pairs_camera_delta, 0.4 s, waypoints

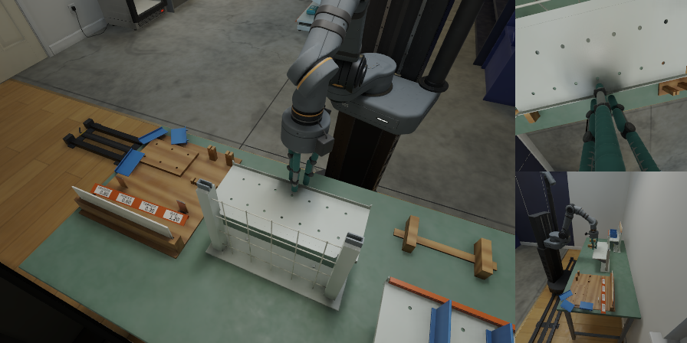R 102 24 752, 1 69 72, -100 8 -6, 28. Base. Camera 768, -3 -66 -75

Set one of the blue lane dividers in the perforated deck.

position x=-3 y=-39 z=-37 rotation rx=-0.4 ry=+1.5 rz=+2.6 | base forward=+0 left=+0 turn_left=+0.0
